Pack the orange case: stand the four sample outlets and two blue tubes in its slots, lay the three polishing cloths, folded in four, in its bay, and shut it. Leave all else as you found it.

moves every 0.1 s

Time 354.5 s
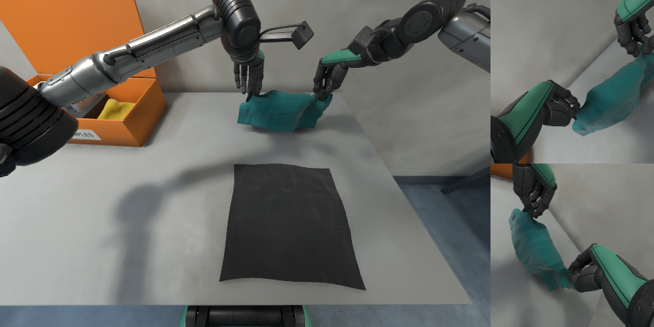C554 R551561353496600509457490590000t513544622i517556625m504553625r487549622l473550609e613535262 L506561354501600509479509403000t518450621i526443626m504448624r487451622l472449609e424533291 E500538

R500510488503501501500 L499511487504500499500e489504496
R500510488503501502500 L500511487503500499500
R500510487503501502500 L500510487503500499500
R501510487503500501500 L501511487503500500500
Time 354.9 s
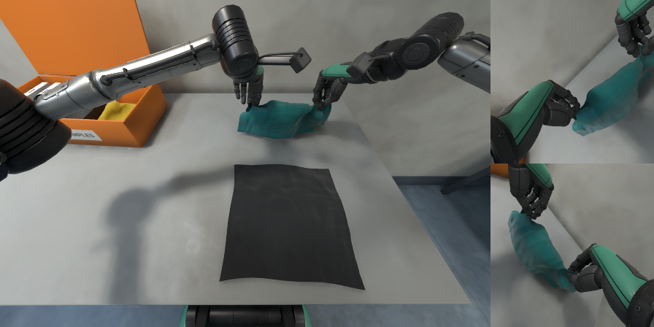C553 R551566349494599513459486590000t513544622i517556625m504553625r487549622l473550609e617537256 L506566350503599514479514403000t518450621i526443626m504448624r487451622l472450609e420535290 E500538

R501510488503500501500 L500511487503500500500
R500510488503501502500 L500510488503499499500
R500510488503501502500 L500510487503499499500
R500510487503501501500 L500511487503500500500
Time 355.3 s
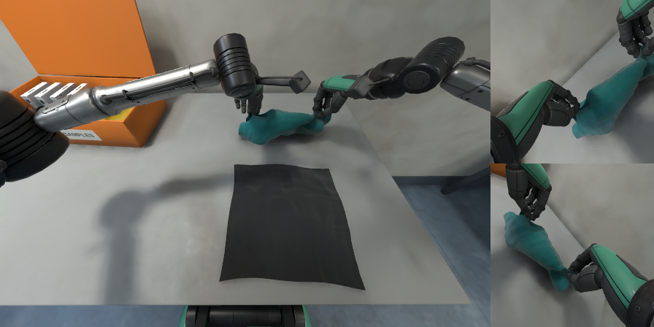C554 R551570344492598518460481590000t513544622i517556625m504553625r487549622l473550609e620537250 L506570345503598518481519404000t518451621i526443626m504448624r487451622l472450609e418538289 E500538

R501510488503501501500 L499511487503500500500
R500510488503501501500 L499510487504500499500
R500510488503501502500 L500510487504499499500
R500510487 L500511487503499500500
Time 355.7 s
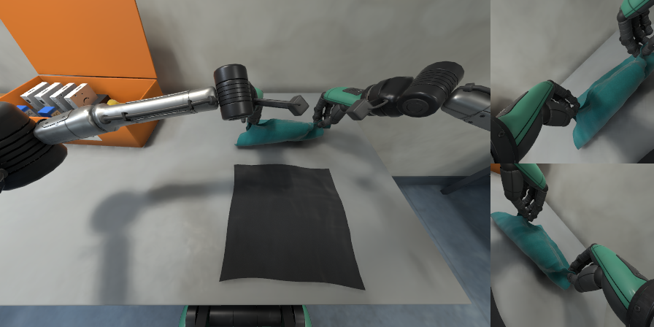C554 R551574339490597522461476589000t513544622i517556625m504553625r487549622l473550609e622537245 L506574340504597524482524405000t518451621i526443626m504448624r487451622l472450609e415541287 E500538

R500510487503500501500 L500511487503500500500
R501510488503501501500 L500511487503500499500e495504498
R501510488503501502500 L500511487504500499500
R500510488503501502500 L500510488
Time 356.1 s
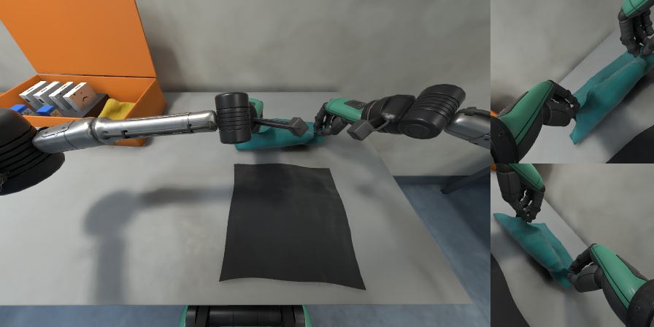C554 R551578334489596526463472588000t513544622i517556625m504553625r487549622l473550609e624536239 L506578335505596528482529406000t518451621i526443626m504448624r487451622l472450609e413543286 E500538

R500509488503501501500 L500510488503500500500
R500510488503501501500 L500510488503499499500
R500509489503500501500 L499509488503499499500
R500508491503500501500 L500508490503500500500
